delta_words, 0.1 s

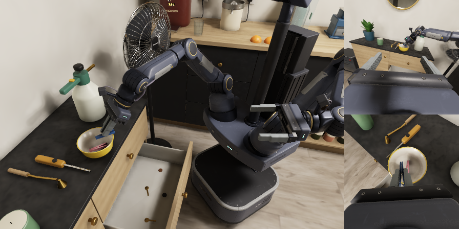R -251 564 575, -55 76 -34, -53 0 85, 11. L 255 431 479, -99 7 8, 7 -5 100, 110. Camera 1110, 0 64 77, 100 0 0

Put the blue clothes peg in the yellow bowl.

R left 18 down 3 near 6 cw 2 close 11 L right 0 tipaway 0
